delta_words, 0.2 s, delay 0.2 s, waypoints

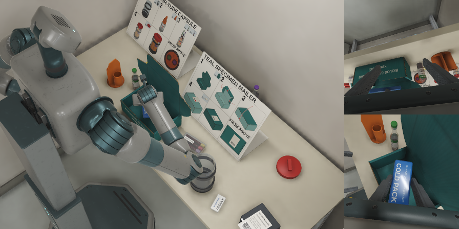R -126 1787 1254, -5 87 48, 99 0 11, 57. L -316 1849 1255, 66 64 39, -50 0 87, 128. Base. Camera 2697, -1 83 55, 100 1 0

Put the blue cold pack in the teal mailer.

R right 13 down 9 away 8 tipaway 0 close 9 L right 0 tipaway 0 B500501500
